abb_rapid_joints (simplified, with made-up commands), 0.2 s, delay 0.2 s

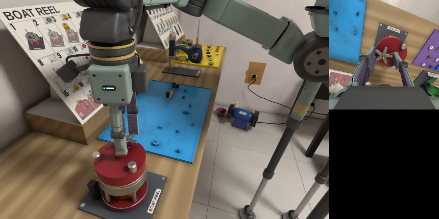R joints 23 110 -85 96 -70 93 72, 676 241 146, 0 0 -100, -4 100 0, 45. Torso joints 618. Camera 586 512 387, 5 -84 -55, -100 -6 1
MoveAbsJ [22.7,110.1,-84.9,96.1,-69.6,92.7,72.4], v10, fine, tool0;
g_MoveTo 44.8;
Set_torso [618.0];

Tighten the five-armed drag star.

MoveAbsJ [22.8,111.1,-85.8,96.0,-68.7,91.9,120.0], v20, fine, tool0;
g_MoveTo 35.7;
